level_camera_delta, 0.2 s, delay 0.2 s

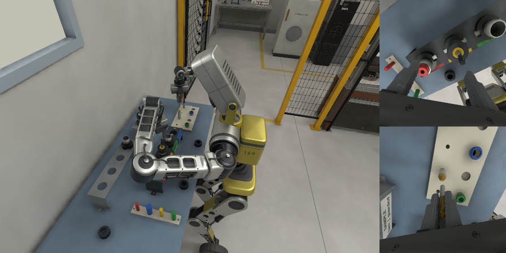R -45 800 1179, -1 100 0, 98 1 21, 9. L -139 715 715, 0 100 0, 83 0 55, 74. Base. Camera 980, 2 66 75, 100 -3 0

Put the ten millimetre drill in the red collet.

R483468406499476499491 L451543422500405499500 B500500500
